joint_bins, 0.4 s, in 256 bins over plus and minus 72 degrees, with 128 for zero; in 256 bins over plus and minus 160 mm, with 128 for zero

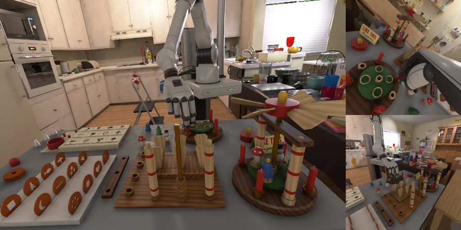R joints 46 23 120 68 34 -121, 523 -296 86, 6 3 -100, 100 0 6, 2, tips 21 55 176, 34 79 177, 9 78 176, -14 61 79, -31 59 72. Torso joints 540. Base. Camera 1154 -481 371, -92 19 -35, 23 97 -8

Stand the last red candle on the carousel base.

128 127 128 127 128 129 6 126 120 130 129 134 130 128 132 129 128 128 128 128 128 128 128 128 128 128
